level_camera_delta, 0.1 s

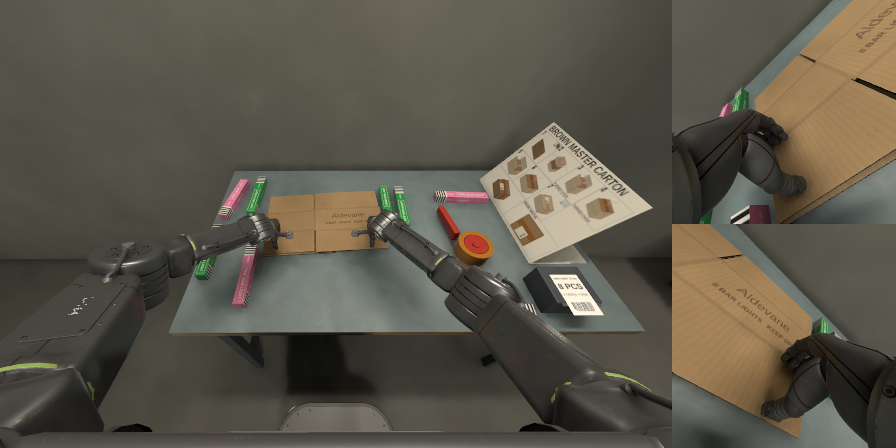R 121 682 519, 0 100 1, 4 -1 100, 58, tips 12 4 104, 18 76 105, 3 72 105, -10 74 102, -23 75 92. L -202 684 509, 0 100 1, 10 1 -100, 54, tips 12 -6 104, 17 -71 106, 3 -73 105, -10 -74 102, -23 -76 91. Base. Head 0 50. Camera 706, 0 77 64, 100 0 0

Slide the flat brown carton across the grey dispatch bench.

R500505500499500500501t501502500i500501500m501503501r500500500l500500500 L500503501499500500503t500500500i501494500m500501500r500501500l500500500 B500500500
